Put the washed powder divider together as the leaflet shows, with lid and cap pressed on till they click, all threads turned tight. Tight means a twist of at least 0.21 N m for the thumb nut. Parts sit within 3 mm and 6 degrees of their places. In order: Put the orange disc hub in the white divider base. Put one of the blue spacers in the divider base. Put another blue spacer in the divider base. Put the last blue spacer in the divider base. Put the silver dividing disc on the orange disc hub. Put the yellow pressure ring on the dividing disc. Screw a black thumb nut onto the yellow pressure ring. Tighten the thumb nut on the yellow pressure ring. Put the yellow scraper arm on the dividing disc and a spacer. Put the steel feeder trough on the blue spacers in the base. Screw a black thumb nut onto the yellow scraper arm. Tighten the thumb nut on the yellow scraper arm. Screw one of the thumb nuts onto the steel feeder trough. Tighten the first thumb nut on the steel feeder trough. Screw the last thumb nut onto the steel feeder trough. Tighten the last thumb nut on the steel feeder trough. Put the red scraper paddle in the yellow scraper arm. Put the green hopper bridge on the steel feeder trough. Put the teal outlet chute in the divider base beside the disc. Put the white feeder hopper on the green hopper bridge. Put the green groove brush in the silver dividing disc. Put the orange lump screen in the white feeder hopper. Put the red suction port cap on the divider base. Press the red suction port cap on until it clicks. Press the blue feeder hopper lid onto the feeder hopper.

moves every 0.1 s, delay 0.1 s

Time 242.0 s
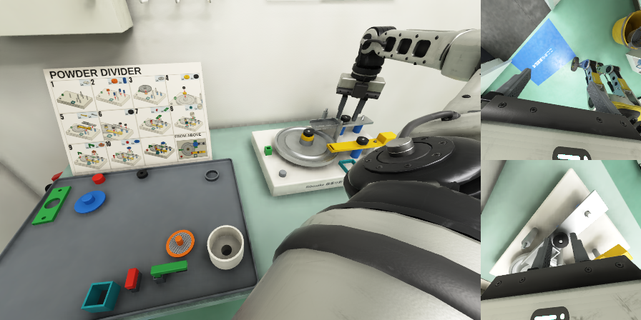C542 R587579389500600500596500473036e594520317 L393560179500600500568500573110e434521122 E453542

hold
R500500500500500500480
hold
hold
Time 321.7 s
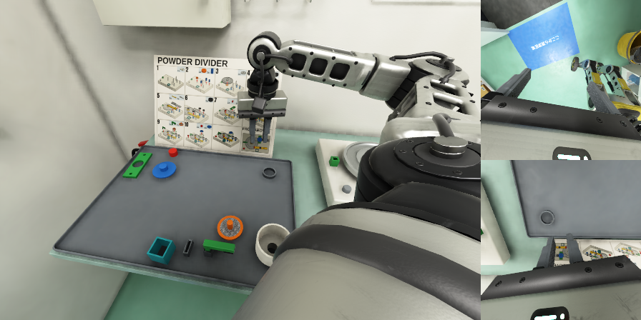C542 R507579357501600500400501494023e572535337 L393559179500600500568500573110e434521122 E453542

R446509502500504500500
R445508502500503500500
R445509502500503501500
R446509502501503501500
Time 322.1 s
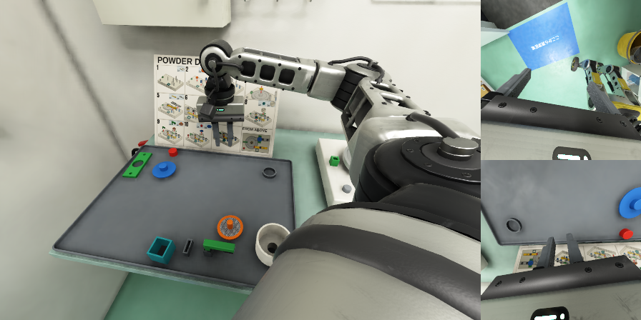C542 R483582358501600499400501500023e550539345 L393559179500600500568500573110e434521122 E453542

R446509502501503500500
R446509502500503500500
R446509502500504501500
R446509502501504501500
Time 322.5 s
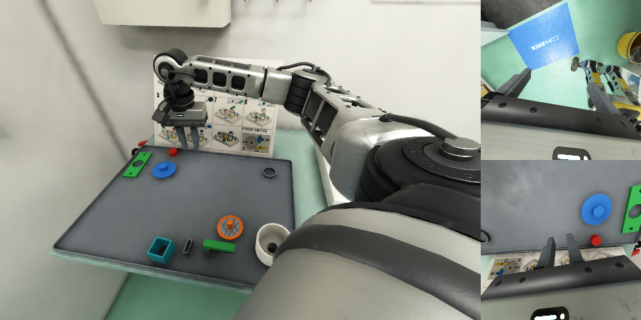C542 R459586359501600499400501505023e526541346 L393559179500600500568500573110e434521122 E453542

R446508503501503500500
R447508503500502500500
R450509502500503501500
R460510502
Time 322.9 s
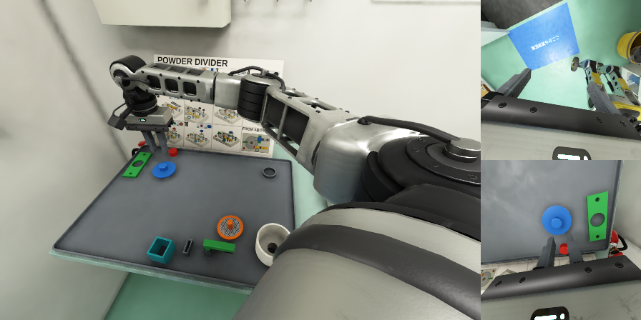C542 R436590360501600499400501510023e501540338 L393559179500600500568500573110e434521122 E453542

R471511502
R483515502
R491518501
R497515502
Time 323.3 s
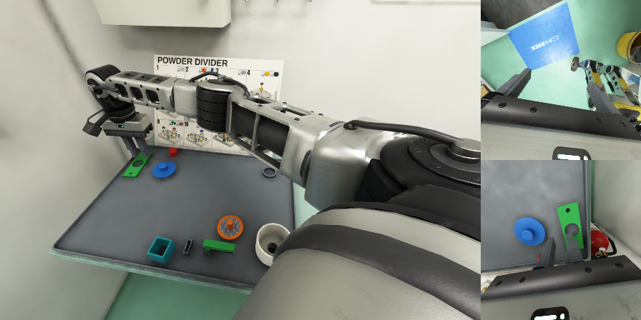C542 R425596360500600499401500511023e490541330 L393559179500600500568500573110e434521122 E453542

R499510501
hold
hold
hold
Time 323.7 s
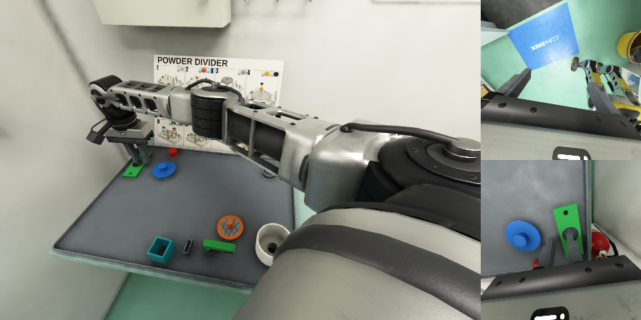C542 R424600360500600500401500511023e489542329 L393559179500600500568500573110e434521122 E453542

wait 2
R500503501
R499507501501499500500
R499509500
R499509500
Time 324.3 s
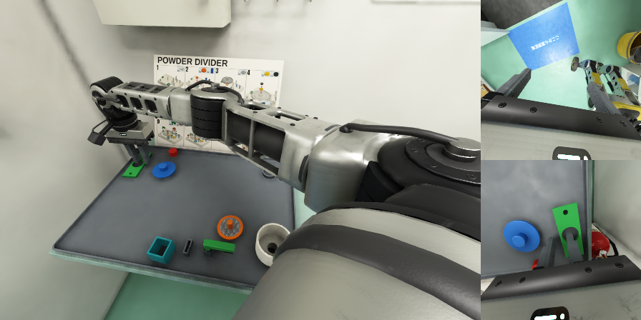C542 R424601360500600501401500510023e489543329 L393559179500600500568500573110e434521122 E453542

R500507500
R500505500
hold
hold
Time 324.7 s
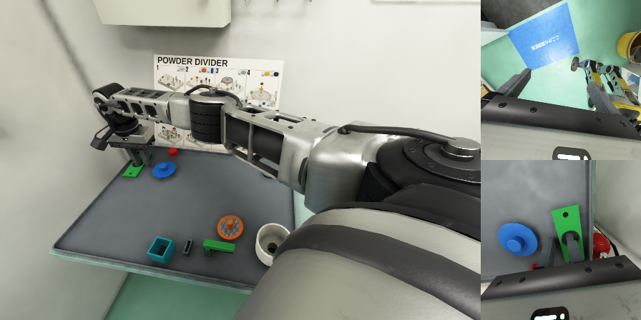C542 R424604360500600501401500510023e488544328 L393559179500600500568500573110e434521122 E453542

R500500500500500500477
hold
hold
hold
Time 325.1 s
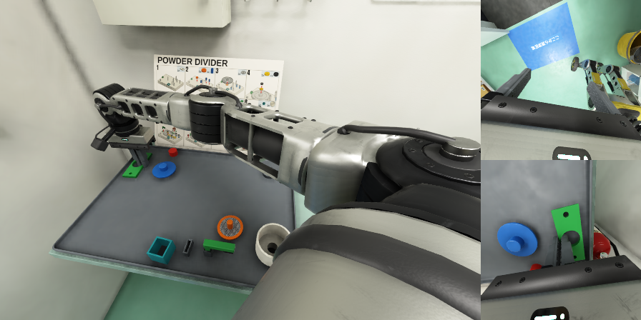C542 R424604360500600501401500510003e488544328 L393559179500600500568500573110e434521122 E453542

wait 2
R501491500
R503481500
R509476500
R518477499
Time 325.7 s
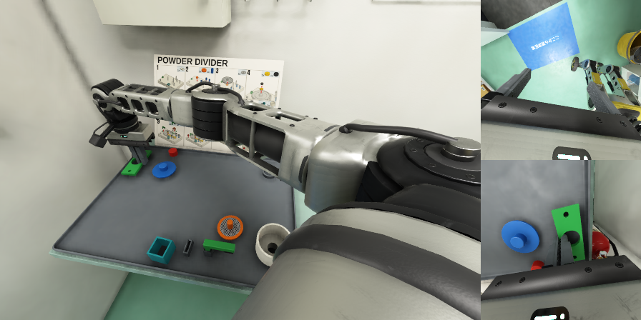C542 R425599360500600501401500510003e492542332 L393559179500600500568500573110e434521122 E453542

R532479499
R543482499499500500500
R550487499
R553491498
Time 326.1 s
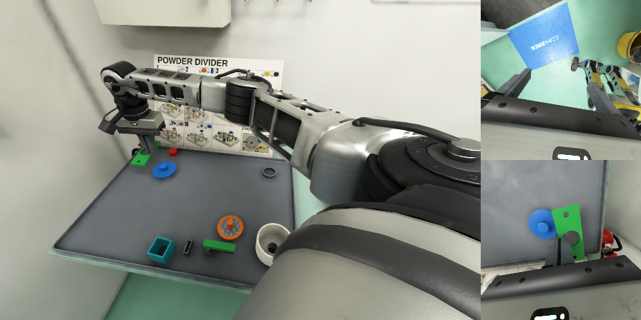C542 R440590360499600501401499510003e513541343 L393559179500600500568500573110e434521122 E453542

R554493498499501499500
R554492499
R554492499
R554493498
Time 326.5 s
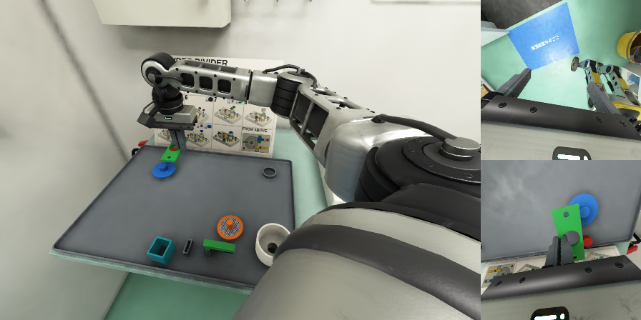C542 R463587359500600501401500511003e537541346 L393559179500600500568500573110e434521122 E453542

R554493498499501500500
R554492499
R554492499
R553493499
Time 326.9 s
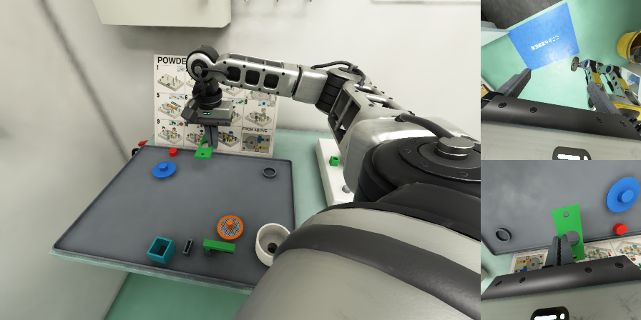C542 R487583359499600500401499512003e560538343 L393559179500600500568500573110e434521122 E453542

R553493499499501499500
R553492499
R554492499
R554492499500501500500
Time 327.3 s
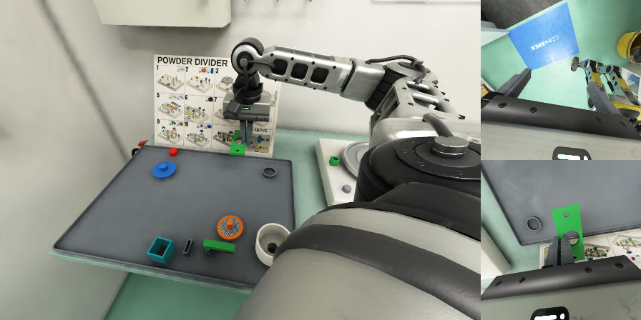C542 R511580358500600500401500513003e580533332 L393559179500600500568500573110e434521122 E453542

R553492498
R553492498
R553492499e531490463
R553492499
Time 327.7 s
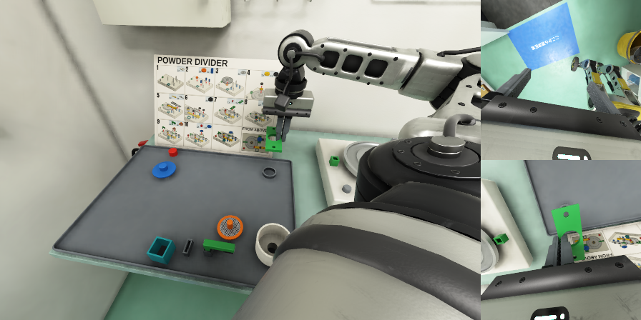C542 R534577357500600500401500514003e596527316 L393559179500600500568500573110e434520122 E453542

R553492499500501500500
R553492499
R553492499
R553492499500501499500e512497469
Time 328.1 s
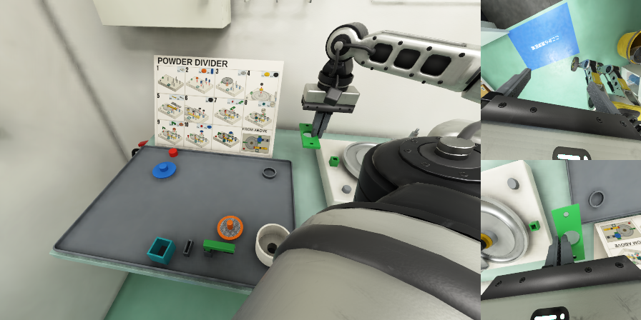C542 R558573357499600500401499514003e605524300 L393560179500600500568500573110e434521122 E453542

R553492499e510501472
R553492499
R554493499500501500500
R554493498
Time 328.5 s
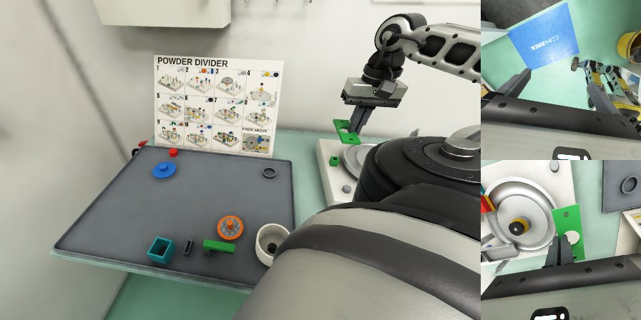C542 R581570356500600500401500515003e608523289 L393560179500600500568500573110e434521122 E453542

R553493498
R553493499e502501490
R553493499500501499500e501502495
R553494499
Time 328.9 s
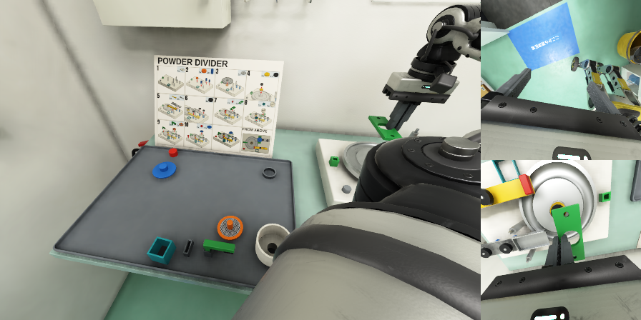C542 R605567355499600500401499516003e609523284 L393560179500600500568500573110e434521122 E453542

R549495499
R543496499
R534499500
R524504500
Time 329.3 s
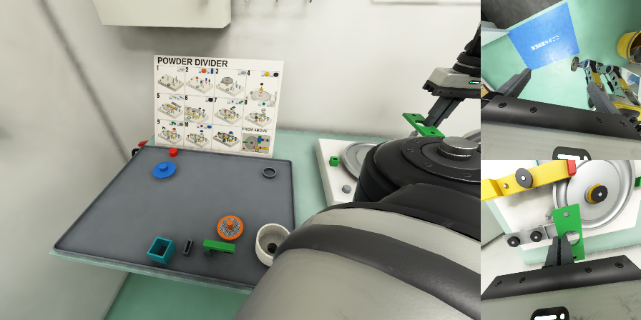C542 R625565354500600499402500517003e609522286 L393559179500600500568500573110e434521122 E453542

R514511500
R507515500
R502513501
R500509500
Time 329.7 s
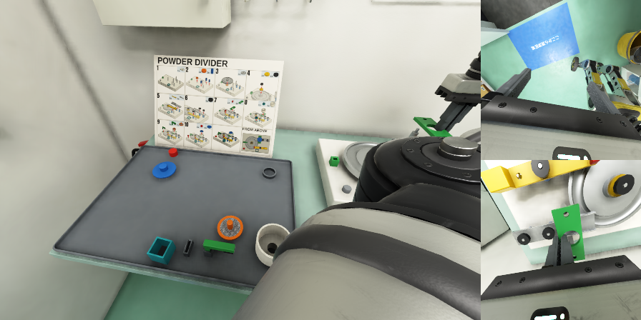C542 R631570354500600500401500517003e609523286 L393559179500600500568500573110e434521122 E453542

R500505500
hold
hold
hold
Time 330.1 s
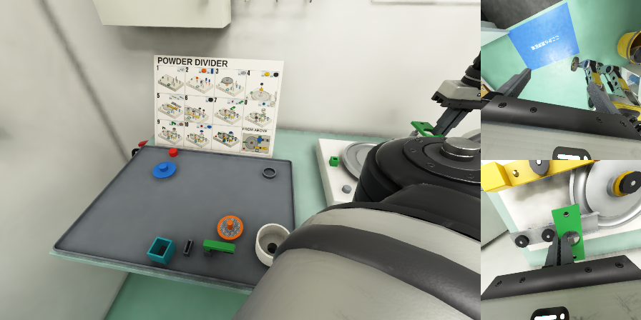C542 R631572354500600500401500517003e609524286 L393559179500600500568500573110e434521122 E453542

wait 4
R499501499501499500500
R499503499
R500504499
R500505500
R500505501
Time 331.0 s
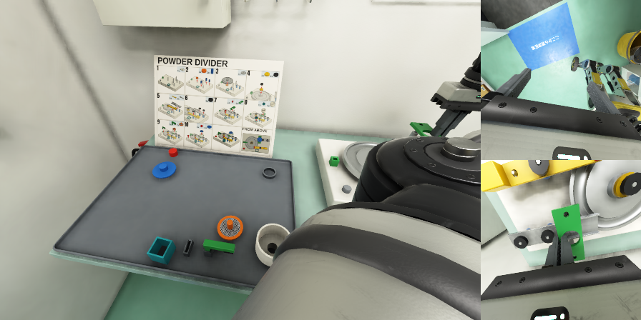C542 R631573354500600501401500516003e609524285 L393560179500600500568500573110e434521122 E453542

R500505501
R500505500
R500505500e500506498
R500505500
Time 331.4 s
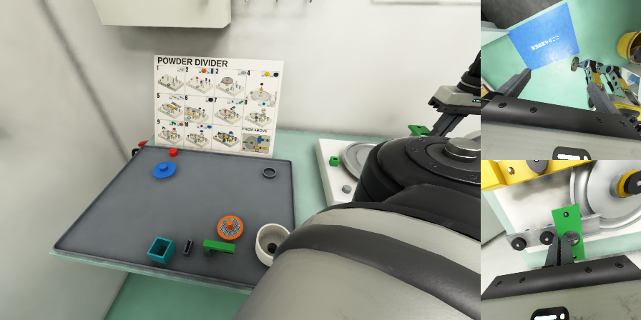C542 R631575354500600501401500516003e609526285 L393559179500600500568500573110e434521122 E453542

R500504500
R500503500
hold
hold
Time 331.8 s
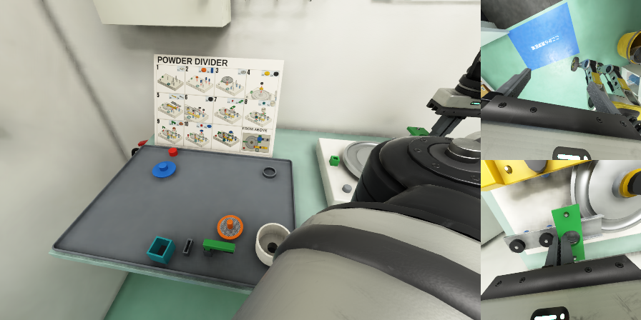C542 R631576354500600501401500516003e609526285 L393559179500600500568500573110e434521122 E453542

R500500500500500500512
hold
hold
hold
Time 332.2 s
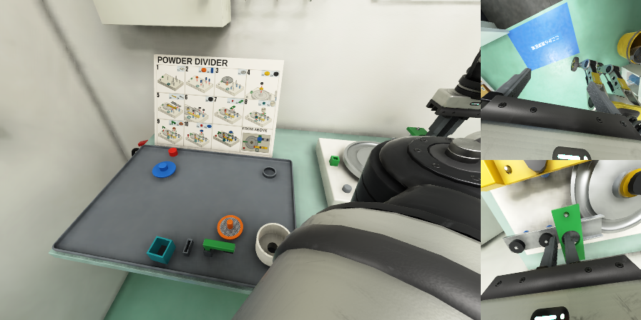C542 R631576354500600501401500516015e609526285 L393559179500600500568500573110e434521122 E453542

R500499500
R499491500
R498483499500500500539
R493481498
R485482498500499500500
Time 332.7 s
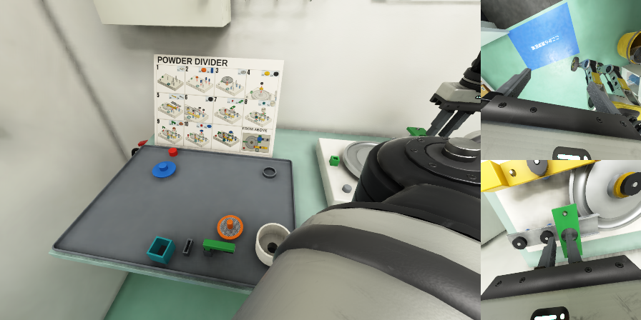C542 R629571354500600501401500516051e609524285 L393559179500600500568500573110e434521122 E453542

R472486497500497500500
R461491494500495500500e502499488
R453496491500491500500e502501488
R449499491500488500500e501501491
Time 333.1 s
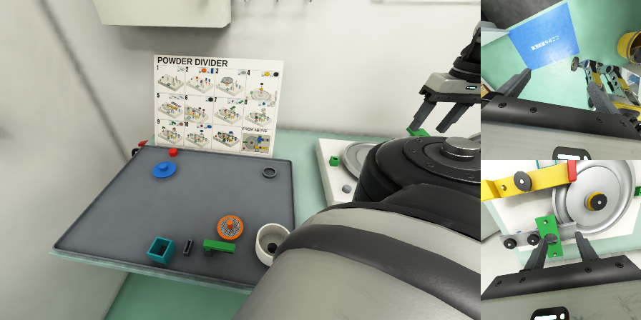C542 R614567352501600501400501508054e610523280 L393560179500600500568500573110e434521122 E453542

R447502490499487501500e501503494
R447503489499486501500e501504497
R448504488499486501500e500502501
R448505488500486501500e500503503
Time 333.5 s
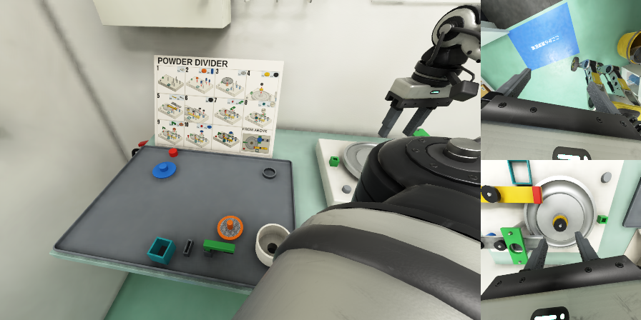C542 R591568347501600500401501487054e610524278 L393559179500600500568500573110e434521122 E453542

R447506487500486501500e499502508
R447506487500486501500e499503512
R448506486500486500500e498503517
R449507485500486500500e497501520
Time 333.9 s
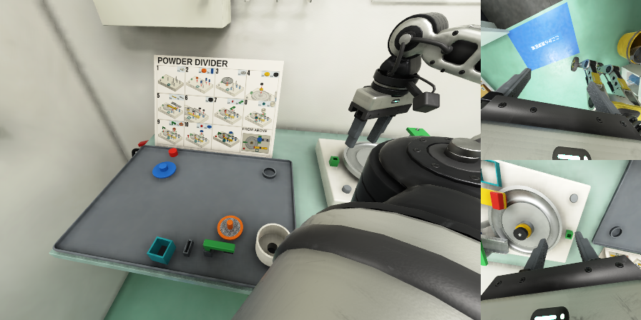C542 R568570341501600501406501467054e610525283 L393560179500600500568500573110e434521122 E453542

R449507484499487501500e495500525
R449507484499487501500e493502531
R449507483500486501500e489503536
R450507482500486501500e484504541
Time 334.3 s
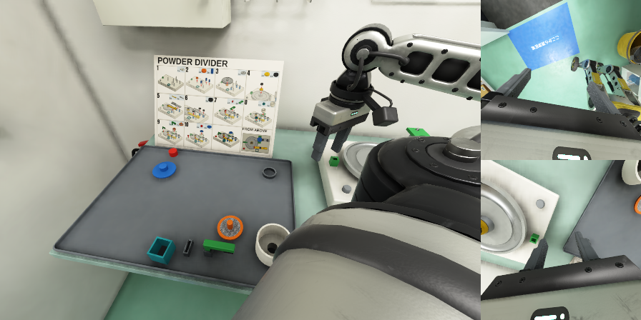C542 R548573335500600500413500450054e608525292 L393560179500600500568500573110e434521122 E453542

R451507481500487500500
R451507481500487500500
R450507480499486501500
R450507480499486501500
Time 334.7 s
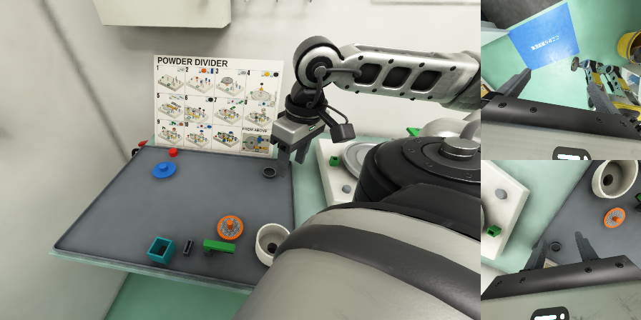C542 R523576325500600500427500431054e595528319 L393559179500600500568500573110e434521122 E453542

R451506480500486500500
R452507478500487500500
R452507476500487501500
R452507476500486501500e434513531
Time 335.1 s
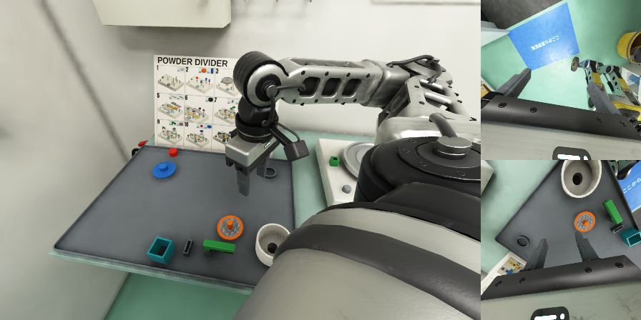C542 R502579316500600500443500418054e569536339 L393559179500600500568500573110e434521122 E453542

R452507476500486500500
R452506475500486500500
R453507473499486501500
R454507473499487501500
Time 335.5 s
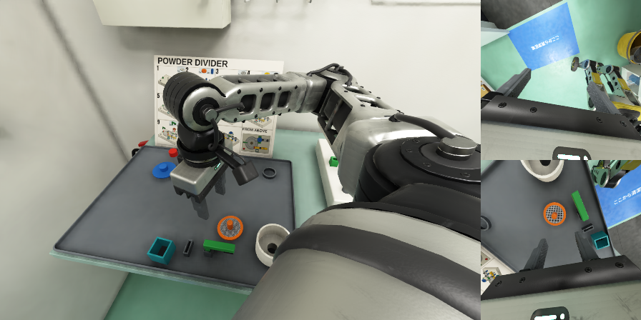C542 R481583305500600500461500408054e538541346 L393560179500600500568500573110e434520122 E453542

R456506474500489500500
R459506476500491501500
R468508480500494501500
R478511486
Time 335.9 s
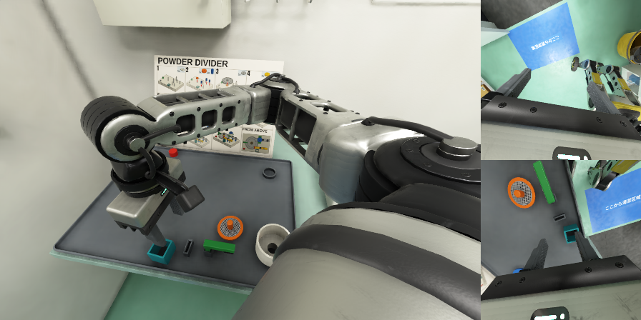C542 R464586295501600500474501403054e515544343 L393560179500600500568500573110e434520122 E453542

R487515492500499501500
R494517496
R498514499
R499509500
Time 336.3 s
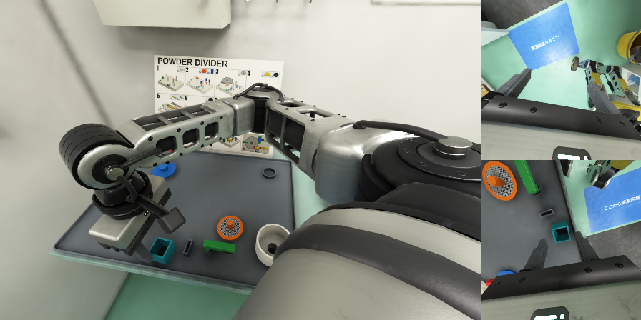C542 R460592292500600500475500403054e512548341 L393560179500600500568500573110e434520122 E453542

R500505500
hold
hold
hold
hold
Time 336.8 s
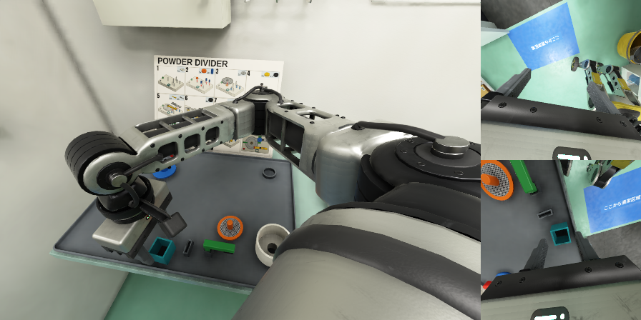C542 R460594292500600500475500403054e512548341 L393560179500600500568500573110e434520122 E453542

R500502500499499500500
R500506500e502500501
R500511500
R500513500
R500512500
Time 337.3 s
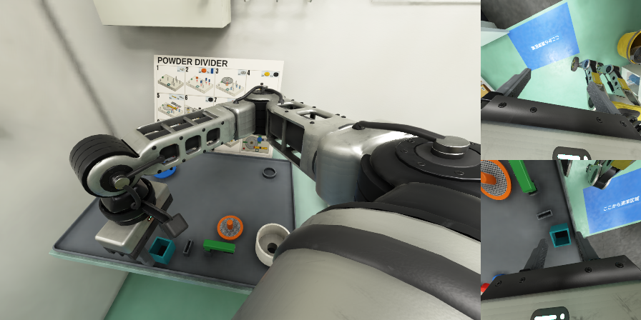C542 R460597292500600500476500403054e513549341 L393559179500600500568500573110e434521122 E453542

R500509500
R500507500
R500505500
hold
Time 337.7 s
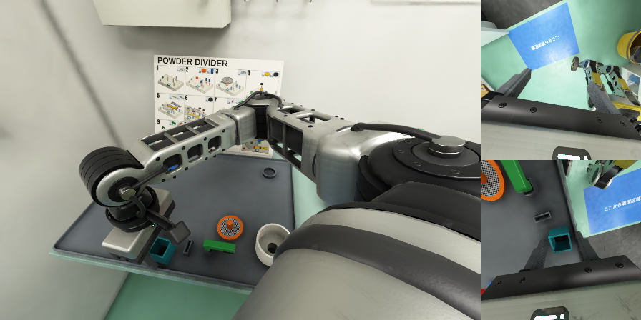C542 R460600292500600499476499403054e513551341 L393559179500600500568500573110e434521122 E453542

hold
R500500500500500500468
hold
hold
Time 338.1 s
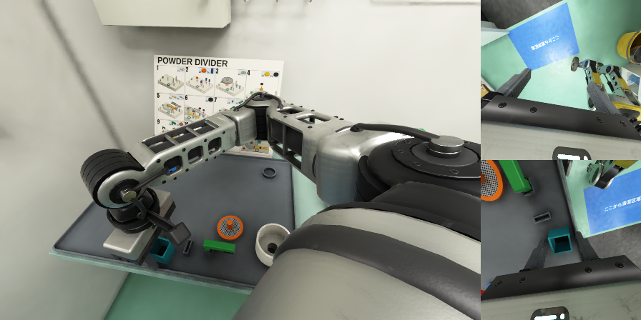C542 R460601292500600499476499403036e513551341 L393559179500600500568500573110e434521122 E453542

hold
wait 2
R500490501
R502481502
R507478506500501500500
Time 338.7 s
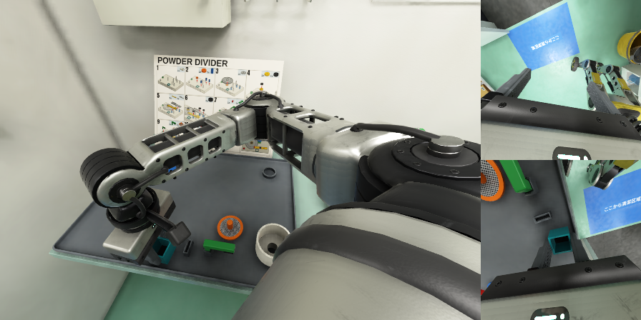C542 R460599292500600499476499403035e513550341 L393559179500600500568500573110e434521122 E453542

R512479512500502500500
R521481522500505499500
R530484530500509499500
R535485535501512500500
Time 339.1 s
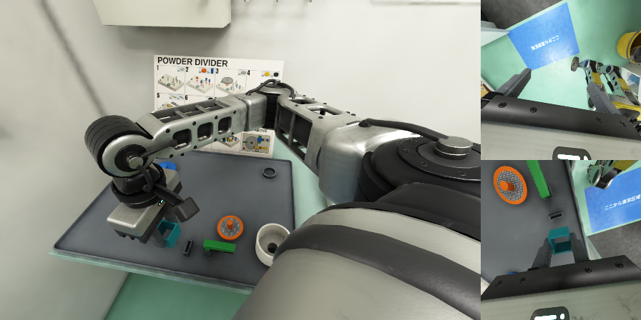C542 R467589300500600499470499405035e526544345 L393559179500600500568500573110e434521122 E453542

R537486537501513500500
R537486537500513499500
R537486537500513499500
R536486537500513500500
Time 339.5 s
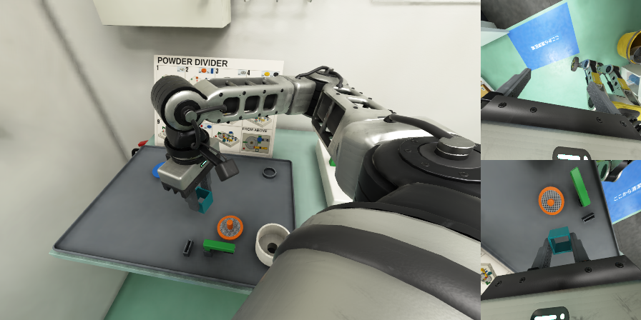C542 R483583316500600500452500412035e551539345 L393559179500600500568500573110e434521122 E453542

R536486538500513500500
R537486538500513499500
R537486537501513499500
R537486537501513500500
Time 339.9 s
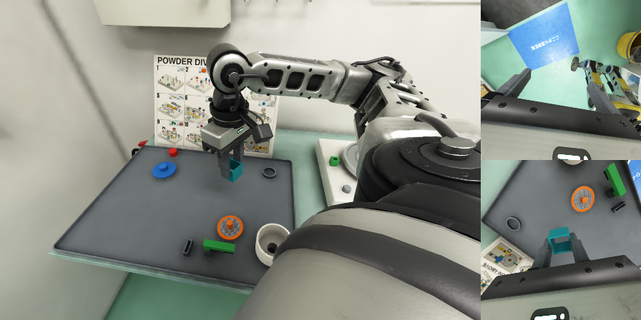C542 R500576332500600500436500424035e572534337 L393559179500600500568500573110e434521122 E453542

R537486537500513500500
R537486538500513499500
R536487537500513499500
R532488533501512500500
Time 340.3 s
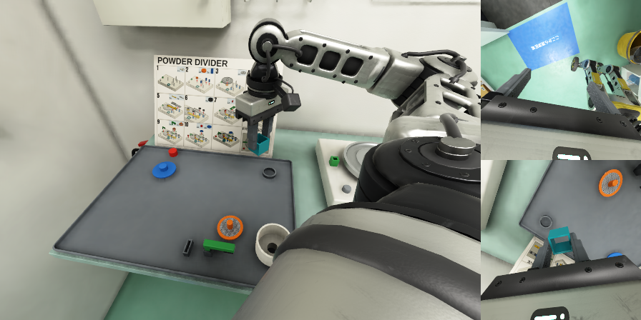C542 R516570349500600500422500438035e585531329 L393559179500600500568500573110e434521122 E453542

R529490529501510500500
R522493523500506499500
R516498516500503499500
R510502510
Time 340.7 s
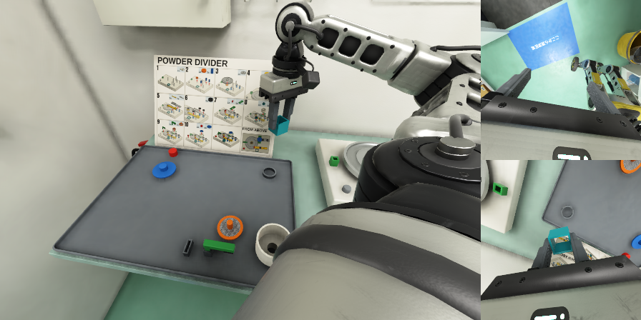C542 R527566360500600500414500448035e588530326 L393559179500600500568500573110e434521122 E453542

R506503506
R502502503
R500501501
hold
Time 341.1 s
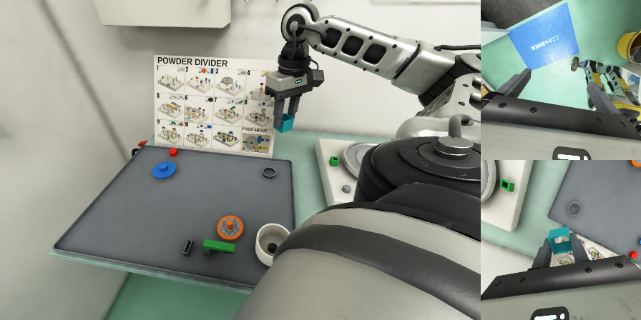C542 R530567362501600500414501449035e589529325 L393559179500600500568500573110e434521122 E453542

hold
B500500497
B500500488
B500500476
R501500500 L500500501 B500500464
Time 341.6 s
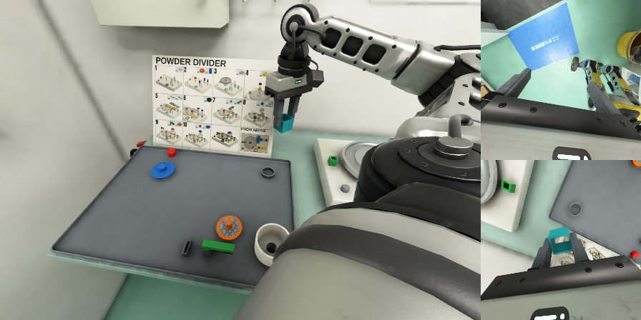C542 R530567362501600500414501449035e590529324 L393559179500600500568500573110e433521123 E453542

B500500453
R501500500 B500500444
R501500500 B500500436
L500500501 B500500430
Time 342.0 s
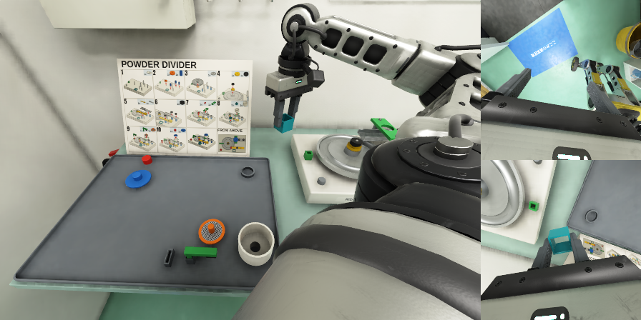C542 R530567362501600500414501449035e592529323 L393559180500600500568500573110e431521124 E453542

B500500426
R501500500500501500500 B500500424
B500500425
B500500428
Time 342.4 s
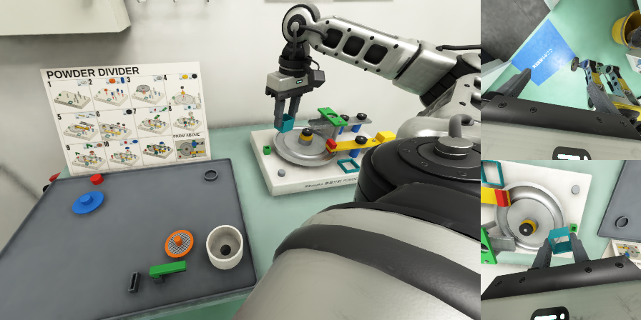C542 R530567362500600500414500449035e592529322 L393559180500600500568500573110e431521125 E453542

B500500433
R499500500 B500500439
B500500447
L500500499 B500500458
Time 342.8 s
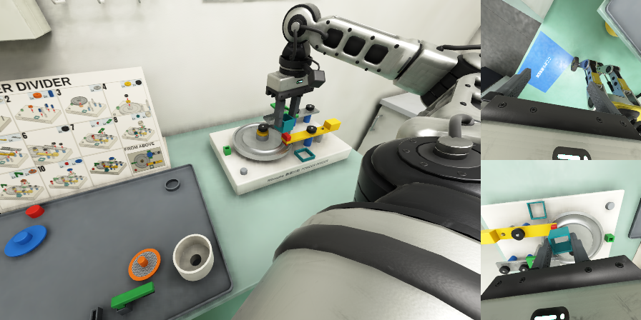C542 R530568362500600500414500449035e591529323 L393559180500600500568500573110e432521124 E453542

B500500469
R499500500 B500500481
R499500500500499500500
R498500500 L500500499
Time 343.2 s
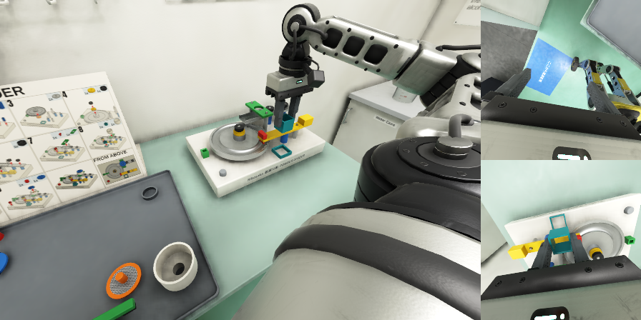C542 R530568362500600500414500449035e589529325 L393559180500600500568500573110e434521122 E453542

hold
hold
hold
R500495500
